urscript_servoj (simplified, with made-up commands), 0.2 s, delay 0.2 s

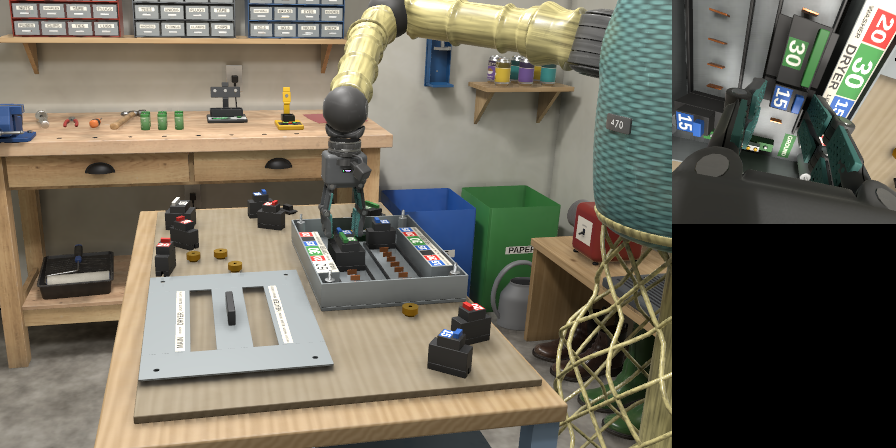R joints 103 59 60 122 -95 -70 -21, 609 -266 87, 1 0 -100, 99 -12 1, 48. Torso joints 748. Base. Camera 1054 1020 528, -30 -90 -31, -95 31 2
servoj([1.7897, 1.0234, 1.0493, 2.1258, -1.6570, -1.2207, -0.3604])
rq_move(145)
set_torso([0.748])
set_base([0.000, 0.000, 0.0000])

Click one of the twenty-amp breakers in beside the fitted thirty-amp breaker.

servoj([1.8308, 1.0256, 1.0679, 2.0845, -1.5944, -1.2602, -0.3681])
set_torso([0.749])
set_base([0.000, 0.000, 0.0005])
